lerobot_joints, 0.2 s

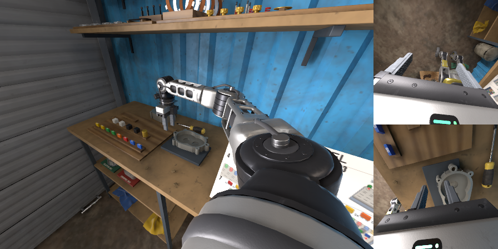R joints 74 65 -70 61 -98 92 -5, 474 -528 133, 0 1 -100, -1 -100 -1, 42. L joints -9 127 29 112 130 -90 35, 340 300 354, 0 0 -100, 0 -100 0, 110. Torso joints 462. Base. Head -58 32. Camera 87 -76 507, 45 -72 -53, -85 -53 0
{"right_j1.pos": 74.3, "right_j2.pos": 64.9, "right_j3.pos": -69.5, "right_j4.pos": 61.2, "right_j5.pos": -98.5, "right_j6.pos": 92.4, "right_j7.pos": -4.8, "right_grip.pos": 38, "left_j1.pos": -8.5, "left_j2.pos": 127.2, "left_j3.pos": 29.0, "left_j4.pos": 112.4, "left_j5.pos": 130.4, "left_j6.pos": -90.3, "left_j7.pos": 35.1, "left_grip.pos": 100, "t1.pos": 462.0, "forward.pos": 0.0, "left.pos": 0.0, "turn_left.pos": 0.0, "pan.pos": -58.0, "tilt.pos": 32.0}

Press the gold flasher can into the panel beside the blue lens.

{"right_j1.pos": 75.7, "right_j2.pos": 58.7, "right_j3.pos": -69.8, "right_j4.pos": 55.9, "right_j5.pos": -100.4, "right_j6.pos": 92.4, "right_j7.pos": -4.0, "right_grip.pos": 38, "left_j1.pos": -8.5, "left_j2.pos": 127.2, "left_j3.pos": 29.0, "left_j4.pos": 112.5, "left_j5.pos": 130.4, "left_j6.pos": -90.3, "left_j7.pos": 35.2, "left_grip.pos": 100, "t1.pos": 462.0, "forward.pos": 0.2, "left.pos": 0.0, "turn_left.pos": 0.0, "pan.pos": -57.9, "tilt.pos": 32.0}
